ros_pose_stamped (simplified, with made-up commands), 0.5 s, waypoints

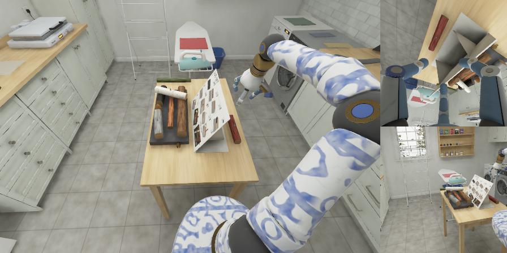R 589 -108 313, 27 7 -96, 2 100 8, 70, tips 0 -42 147, 37 22 146, -37 22 147. Base. Head -2 49. Camera 18 147 770, 66 -3 -75, -4 -100 0
pose: {position: {x: 0.5893, y: -0.1084, z: 0.3133}, orientation: {x: 0.014, y: 0.990, z: 0.039, w: 0.136}}
gripper: {position: 0.0696}
thumb: {thumb_x: 0.0000, thumb_y: -0.0424, thumb_z: 0.1469}
index: {index_x: 0.0373, index_y: 0.0217, index_z: 0.1464}
middle: {middle_x: -0.0370, middle_y: 0.0215, middle_z: 0.1466}
base: {forward: 0.0000, left: 0.0000, turn_left: 0.000}
head: {pan: -0.041, tilt: 0.850}

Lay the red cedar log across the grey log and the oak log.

pose: {position: {x: 0.6298, y: -0.1590, z: 0.1982}, orientation: {x: 0.000, y: 0.989, z: 0.036, w: 0.140}}
gripper: {position: 0.0695}
thumb: {thumb_x: 0.0000, thumb_y: -0.0430, thumb_z: 0.1466}
index: {index_x: 0.0370, index_y: 0.0216, index_z: 0.1472}
middle: {middle_x: -0.0370, middle_y: 0.0214, middle_z: 0.1467}
base: {forward: 0.0000, left: 0.0001, turn_left: 0.000}
head: {pan: -0.044, tilt: 0.850}
